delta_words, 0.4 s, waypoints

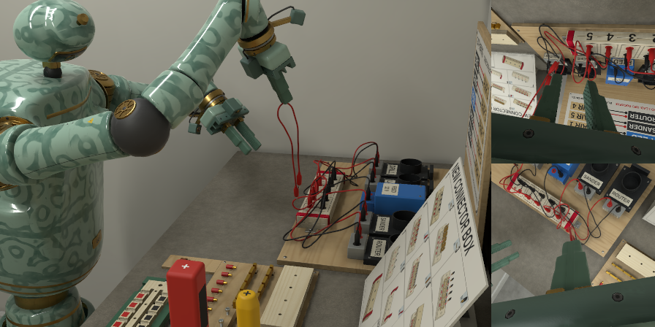R 66 288 1156, 38 88 30, 50 8 -86, 0. L -3 451 1343, 61 65 -45, 59 0 80, 28. Base. Camera 625, -1 34 94, 100 3 0

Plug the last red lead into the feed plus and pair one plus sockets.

R left 22 down 1 away 61 tipaway 4 ccw 21 tipright 10 open 1 L right 0 B500500499
